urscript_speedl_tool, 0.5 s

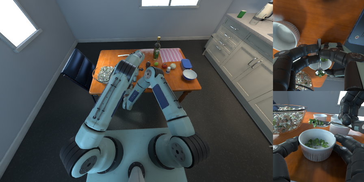R -124 794 630, -18 21 96, 98 0 19, 85, tips 0 -57 176, 15 51 178, -15 49 178. L -49 751 660, -23 97 -3, 29 4 -96, 0, tips 0 13 158, 15 -8 160, -15 -8 160. Camera 1575, 0 82 57, 100 0 0

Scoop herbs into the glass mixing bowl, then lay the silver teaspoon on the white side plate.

speedl(in_tool([0.000, 0.000, 0.000, 0.00, 0.00, 0.00]), a=5) # right
rq_move(138) # right
set_thumb([0.000, 0.000, 0.000]) # right
set_index([0.000, 0.000, 0.000]) # right
set_middle([0.000, 0.000, 0.000]) # right
speedl(in_tool([-0.050, -0.022, -0.049, 0.00, 0.00, 0.00]), a=5) # left
rq_move(255) # left
set_thumb([0.000, 0.000, 0.000]) # left
set_index([0.000, 0.000, 0.000]) # left
set_middle([0.000, 0.000, 0.000]) # left
